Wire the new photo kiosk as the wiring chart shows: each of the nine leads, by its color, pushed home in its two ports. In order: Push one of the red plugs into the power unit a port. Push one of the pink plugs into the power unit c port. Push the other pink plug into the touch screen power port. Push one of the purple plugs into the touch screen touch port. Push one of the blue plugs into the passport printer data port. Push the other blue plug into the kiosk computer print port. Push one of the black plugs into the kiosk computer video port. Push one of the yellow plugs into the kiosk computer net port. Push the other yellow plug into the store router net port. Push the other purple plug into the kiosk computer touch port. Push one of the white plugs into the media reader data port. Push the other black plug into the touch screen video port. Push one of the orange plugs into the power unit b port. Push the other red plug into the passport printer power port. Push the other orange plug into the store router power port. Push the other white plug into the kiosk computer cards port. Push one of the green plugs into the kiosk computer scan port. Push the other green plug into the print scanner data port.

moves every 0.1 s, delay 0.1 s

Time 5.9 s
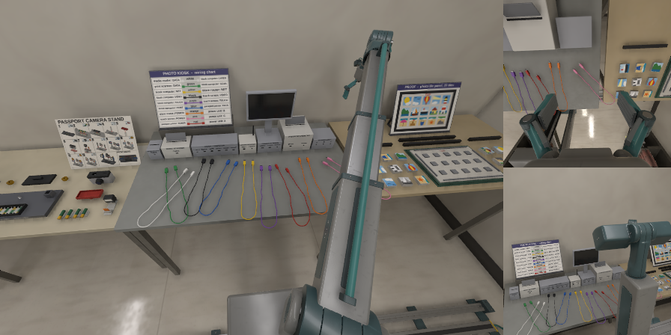C547 R624612462500600500600500508096e615563440

hold
B500505500
B500518500
B500535500
B500547500
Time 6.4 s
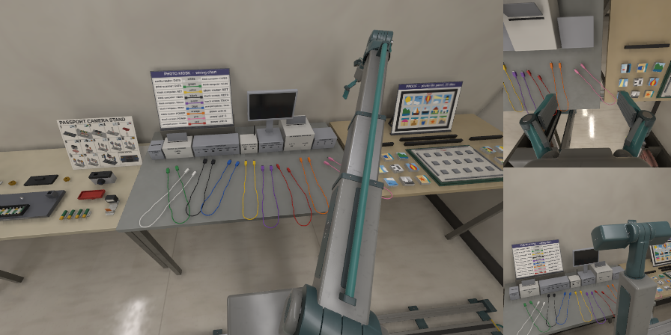C546 R624610467500600500599500510096e616560445

B500551500
B500544500
B500530500
B500513500
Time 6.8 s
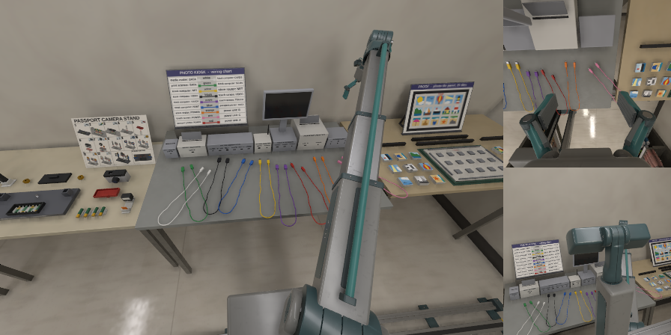C547 R619612465500600500600500510096e613562443

hold
hold
hold
hold
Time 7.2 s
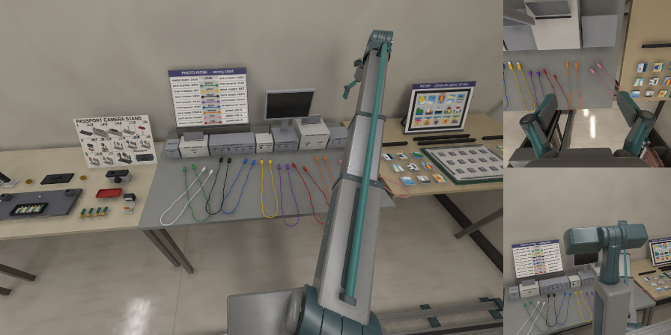C547 R621612466500600500600500510096e612563443

hold
hold
R492505496
R482510492
R466519486
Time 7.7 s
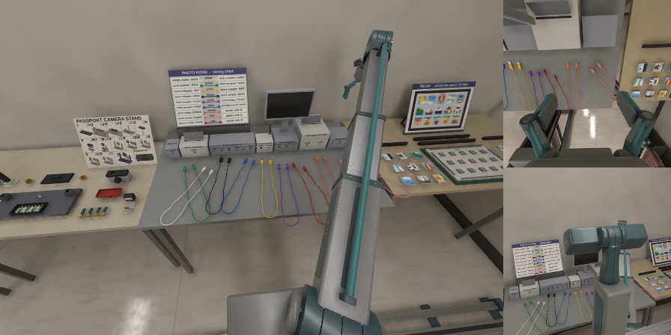C546 R620606466500600500600500509096e611557443

R454525481501500500500
R445530477
R441532475
R440533474
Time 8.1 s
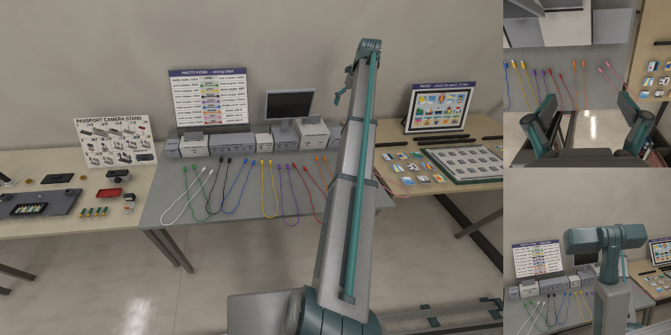C546 R608613461500600501600500509096e600563438

R439534474
R439534473501500500500
R439533473
R439533473
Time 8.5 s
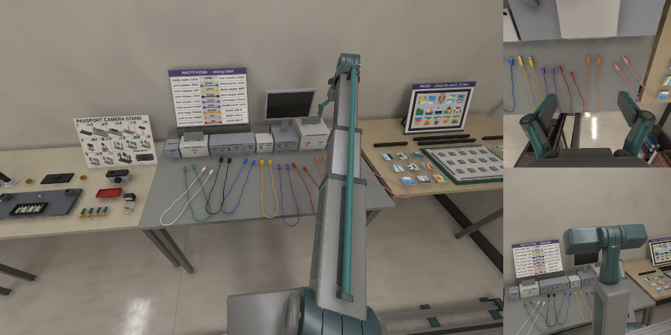C546 R590623453500600501600500509096e583573429

R439533474
R438534474501500501500
R439534474
R439534473
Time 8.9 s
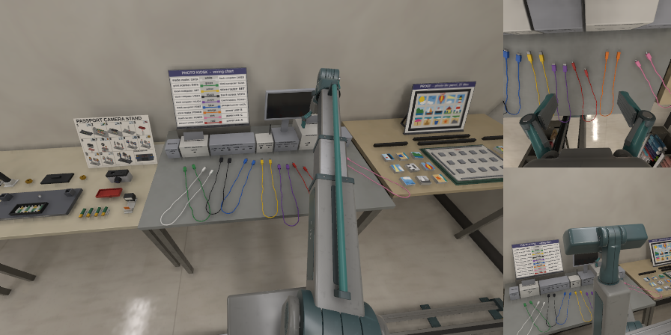C546 R571634445501600502600499509096e566582420

R439534474
R439533474
R442531475
R452526479501500500500
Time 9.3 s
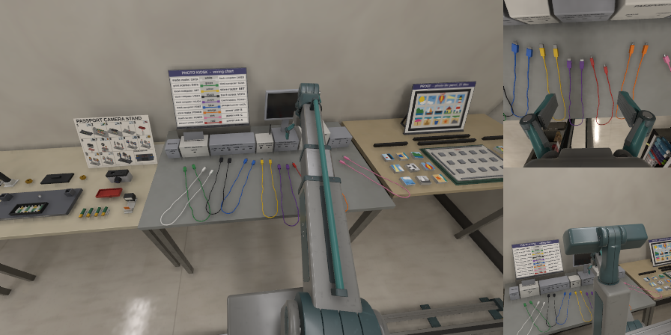C546 R552644437500600503600500509096e550591411

R464520484
R478512490
R488507495
hold
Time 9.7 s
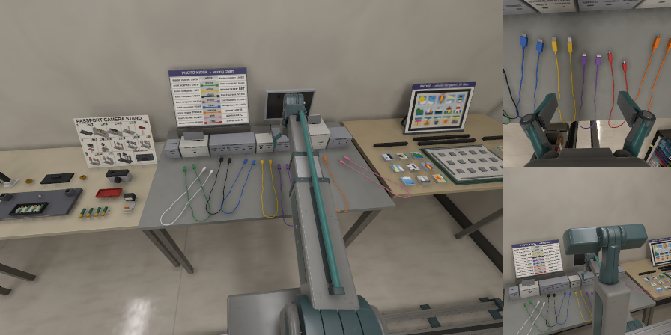C546 R540651432501600504600499509096e539598405

hold
hold
hold
hold
R505506502500498501460
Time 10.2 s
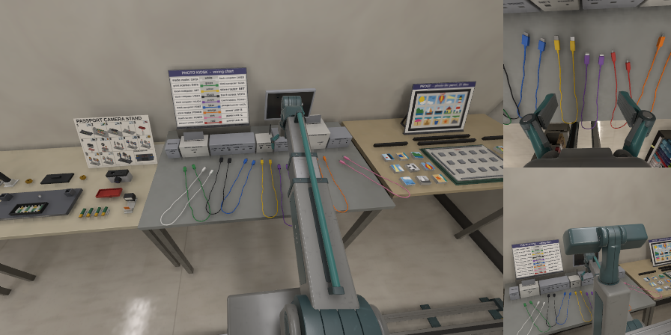C546 R538652431500600504600499509096e538598405

R511513505500497501460
R520525510500494500460
R527534514500492500500
R533541518500490500460
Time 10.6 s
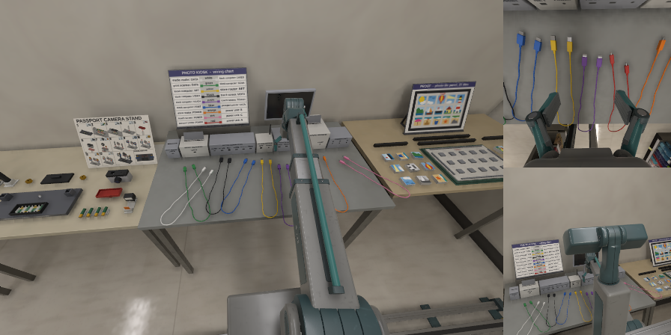C546 R541656433499600504599500513083e540601406

R537545519500490500460
R538545519500489500463
R536544518500490500500
R529536514500491500500
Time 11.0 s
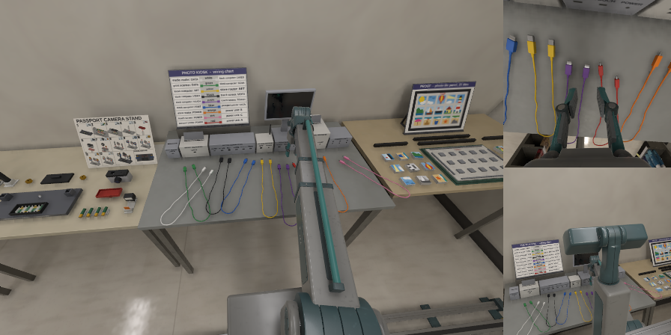C546 R552669439499600503597500523027e550612411

R522527511
R513516506500496499500
R507508504
hold
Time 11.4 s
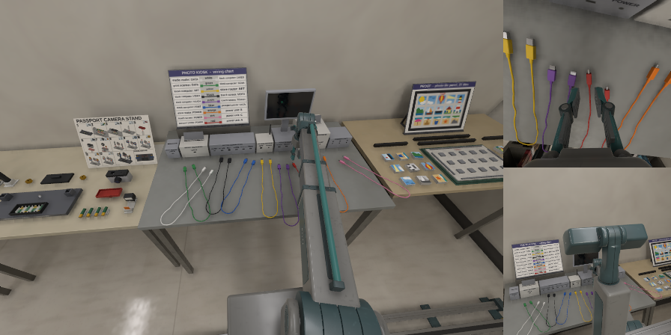C546 R559678442499600503595500530026e557620415

hold
hold
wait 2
R501510500
R501520501
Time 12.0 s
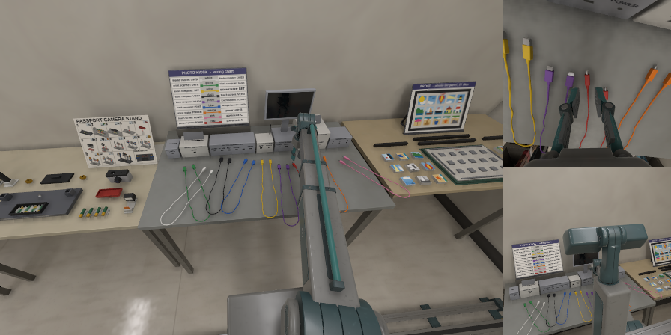C546 R559678442499600503595500530026e557621416

R501533501
R501540501
R500536500
R500526500
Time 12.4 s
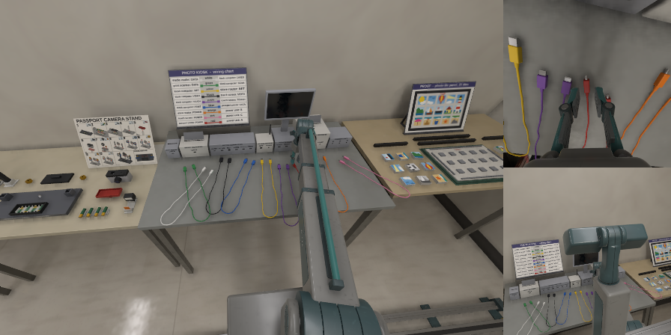C546 R560688443499600503595500530026e557628416

R500514500
hold
R500502500
R500501500501500500474
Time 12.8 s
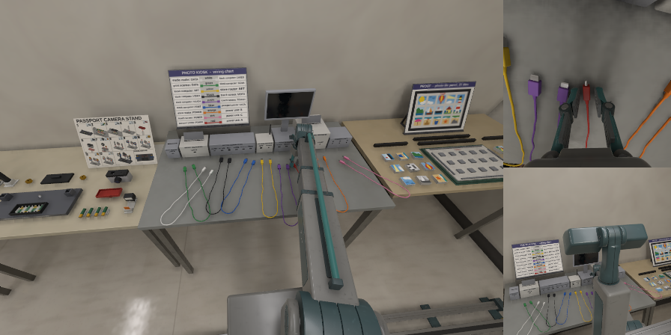C546 R560692443499600503595500530026e557633416

hold
hold
hold
hold
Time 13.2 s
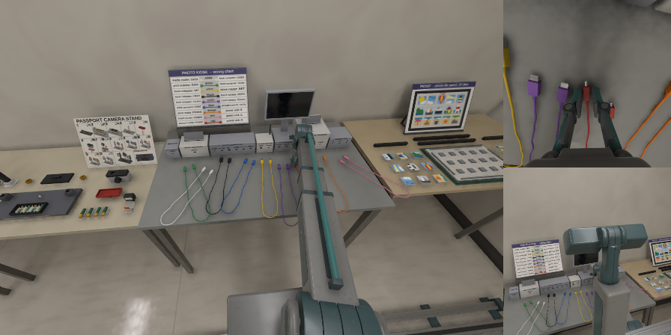C546 R560693443499600504595500530012e557634416

hold
R500498500
R500490500
R500481500
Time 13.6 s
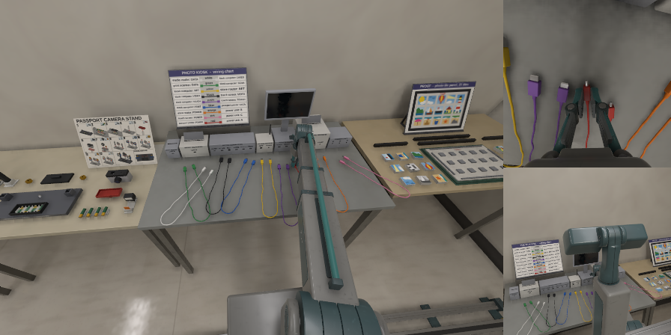C546 R560692443499600504595500530011e557634416

R503472501500501500500
R508469503499502500500
R522474510499504500500
R537482518500505500500
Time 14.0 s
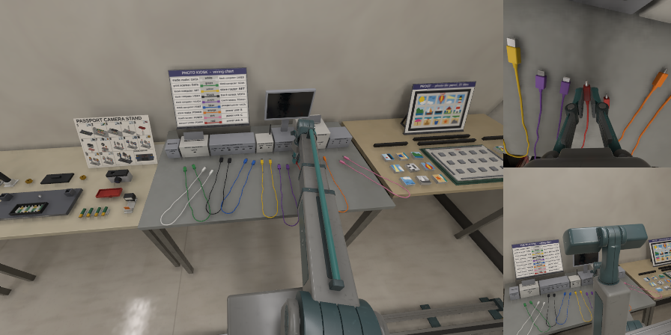C546 R561685443499600504596500529011e558628416

R550491524500505500500
R559498528500506500500
R563501530500506500500
R566503531500506500500
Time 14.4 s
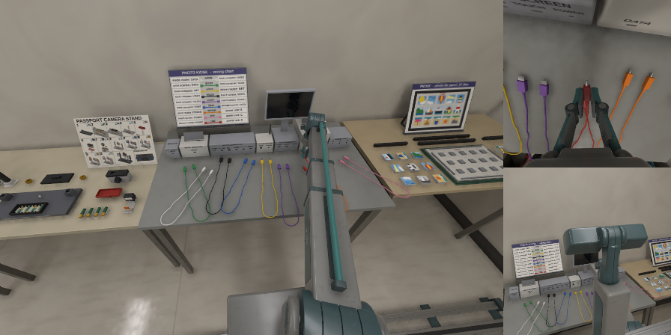C546 R576681450499600503597500524011e569624422

R566504531500506500500
R566504531500506500500
R566504531500506499500
R566503530500506499500
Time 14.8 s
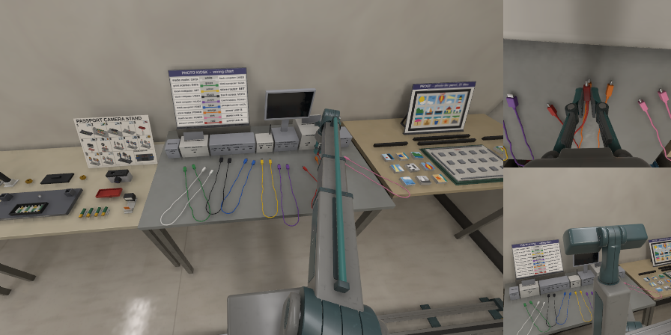C546 R595683459499600503598501518011e587625432

R565503530500506499500
R562503528500506500500
R551503524
R539502518501503500500
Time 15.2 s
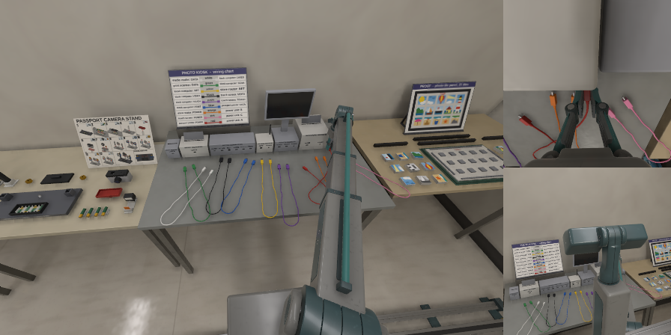C546 R615684468499600503599500511011e604626442

R524502511
R513501506
R506500503500501499500
R502500501
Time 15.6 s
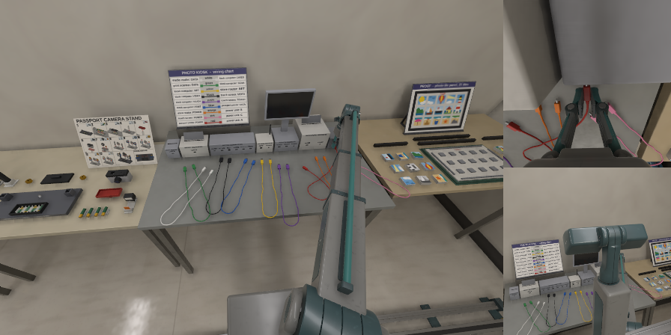C546 R623684472499600504600500509011e614626446

hold
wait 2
R499500501
R498500503
R498500505
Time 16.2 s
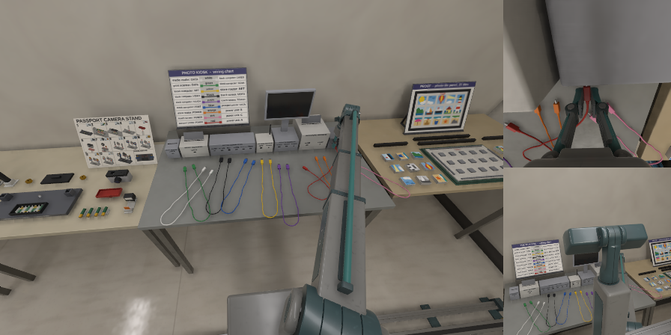C546 R623684472500600503600499509011e614626447

R498500507
R499500507
R499500508
R499500508
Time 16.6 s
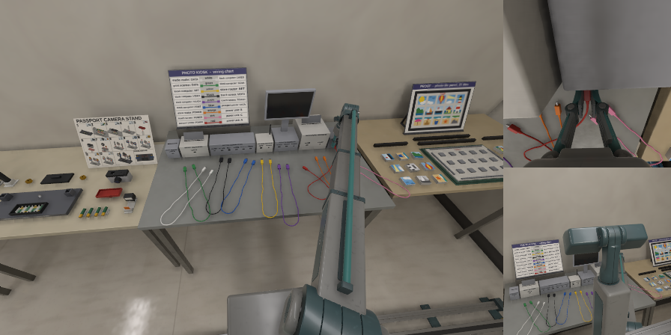C546 R623684474500600503600499509011e613626448

R500500509
R500500509
R500500510
R500500512
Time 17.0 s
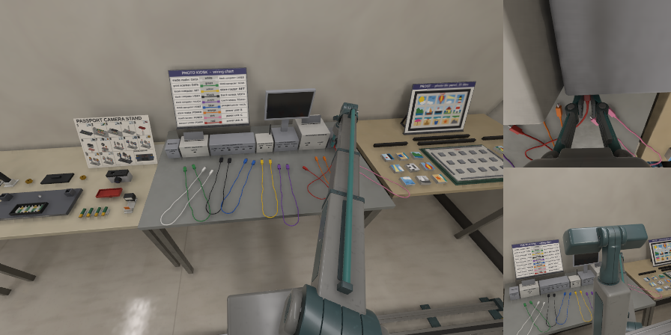C546 R622684475500600502600500509011e613626451

R500500513
R500500513
R500501501500500500500
R501500501501500500500
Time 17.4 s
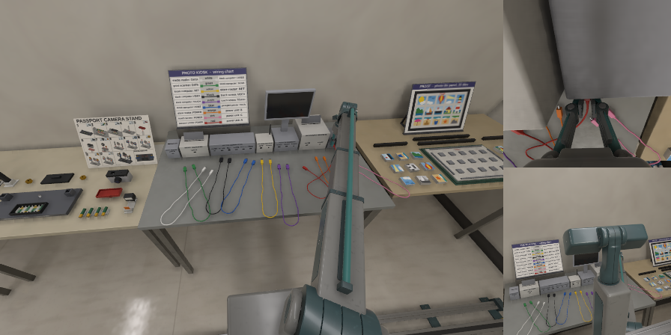C546 R622684477500600502600500509011e613627453

hold
hold
hold
hold
R501500501501500500500
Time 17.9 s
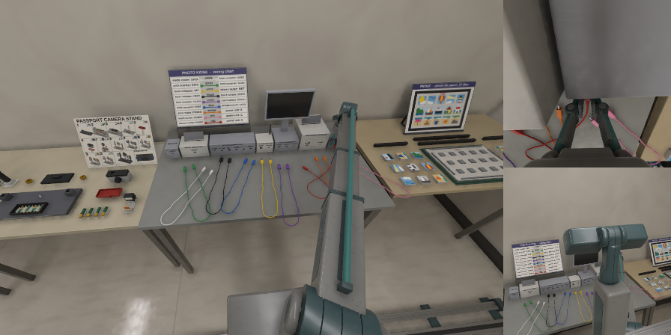C546 R622684476500600502600500509011e613626452

R501500499502500500500
R501500498
R501500497
hold
hold
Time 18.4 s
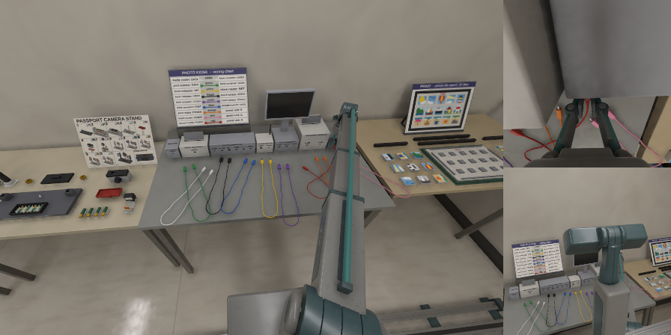C546 R622684476500600504600500509011e613626451

R501500498499500500514
R501500498499500500510
hold
hold
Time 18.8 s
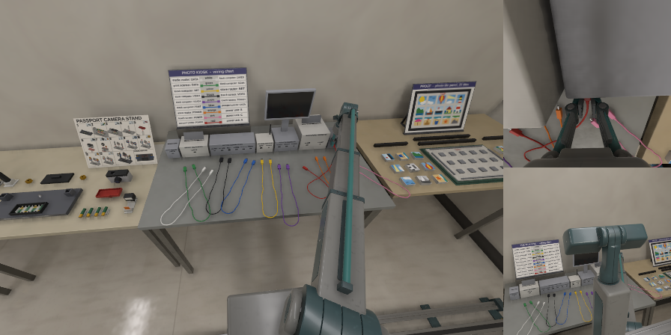C546 R622684476500600504600500509012e613626450

hold
R500500500
R500495498
R501488494
R503482490500498500505
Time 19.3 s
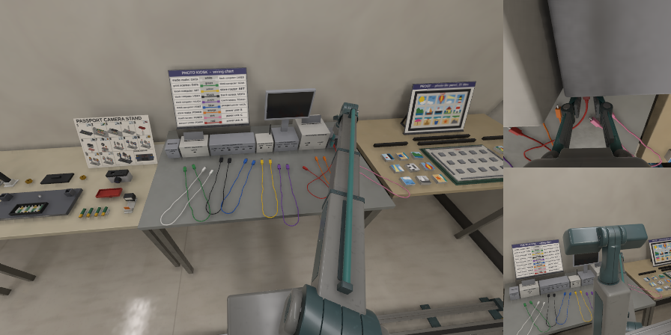C546 R623684476500600503600500509021e613626450

R506480486500494500500
R509482483500488500500
R513488482500483500500
R516494481500479500500
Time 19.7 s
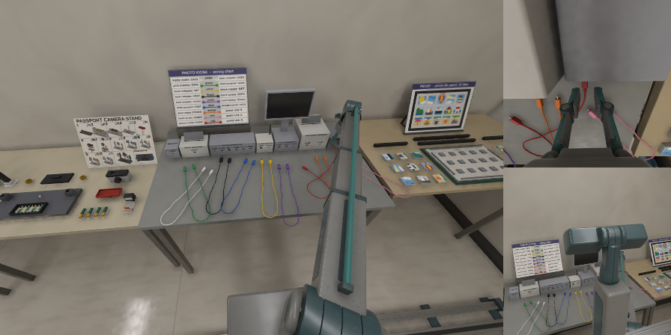C546 R624679472500600503599500514026e615621447

R518499481500478500500
R519501481500477500500
R519502481500477500500
R519502481500477500500
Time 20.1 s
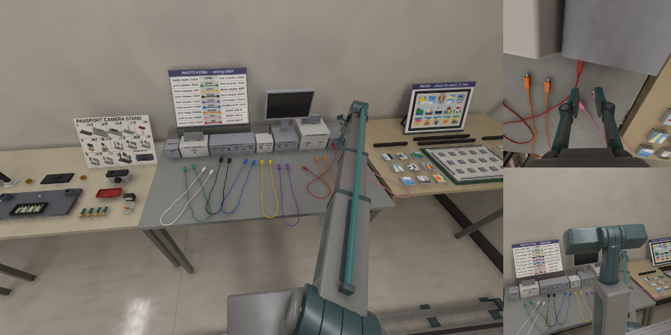C546 R629677466499600503594500535026e619620441

R520502481500477500500
R519502481500477500500
R517502483500479500500
R513502487500483500500
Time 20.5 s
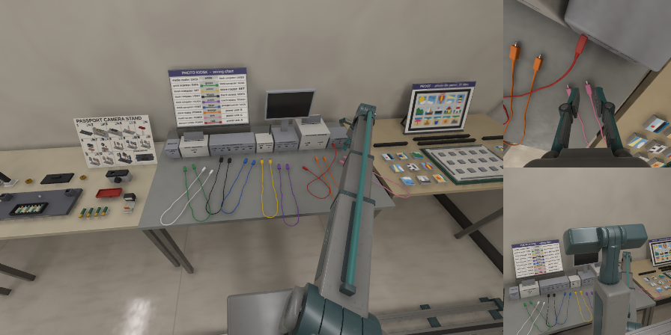C546 R634678461498600503584500554026e625621436

R509501492
R505501496
R502500498
hold
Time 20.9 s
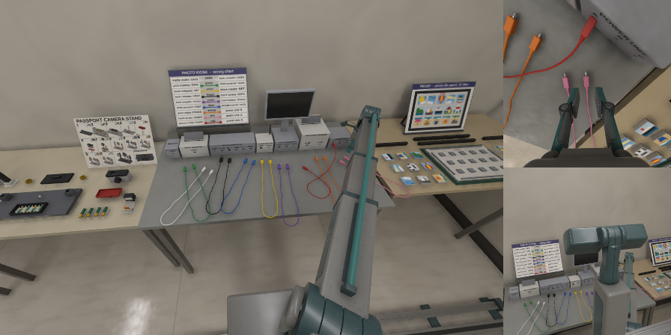C546 R638678457498600503573500568026e628621433

hold
hold
hold
R500510500500499500500
R500520500
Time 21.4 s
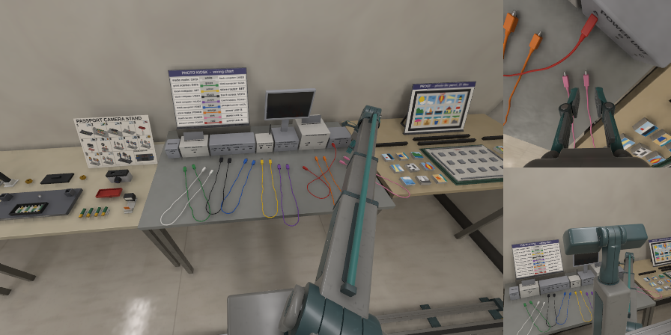C546 R638678457498600503573500569026e628621433

R500533500
R500539500
R500535500
R500526499
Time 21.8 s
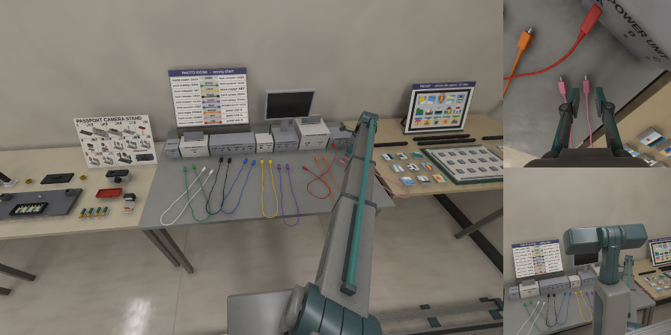C546 R638688457498600503572500569026e628628433

R500514500
hold
hold
R500501500500500500474
